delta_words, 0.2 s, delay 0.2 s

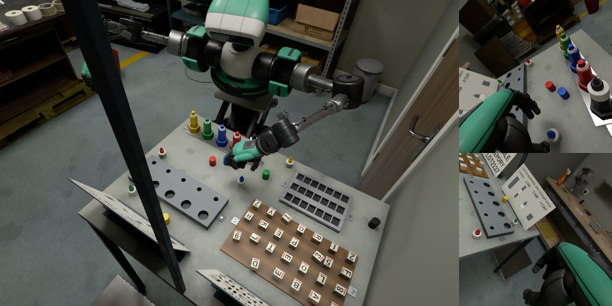R -409 576 786, 0 100 0, 0 0 -100, 17, tips 15 24 124, 15 69 125, 6 43 74, -10 40 66, -22 39 60. L 69 679 553, 1 100 1, 96 -1 -29, 46, tips 15 -16 124, 23 -77 125, 6 -77 125, -10 -40 66, -22 -39 59. Base. Camera 1639, 2 75 67, 100 -3 0

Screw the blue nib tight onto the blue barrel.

R right 0 open 1t500500500i500500500m500500500r500500500l500500500 L left 3 down 32 near 4 tipnear 1 ccw 16 tipleft 1 close 1t500500500i500500500m500499500r500500500l500499500 B500500500
